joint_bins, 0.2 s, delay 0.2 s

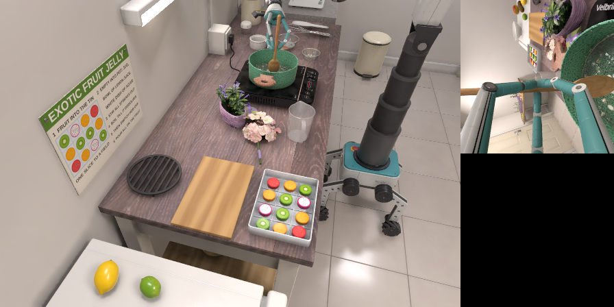R joints 56 11 -54 80 102 -62 157, 571 259 229, -18 91 -38, -46 -42 -79, 5, tips 0 -6 198, 5 2 199, -14 8 199. Torso joints 500. Base. Camera 412 1464 808, 20 -69 -69, -96 -27 0

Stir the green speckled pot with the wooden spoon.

128 128 128 128 128 128 128 0 128 128 128 128 128 128 128 128 128 128 128 128 128
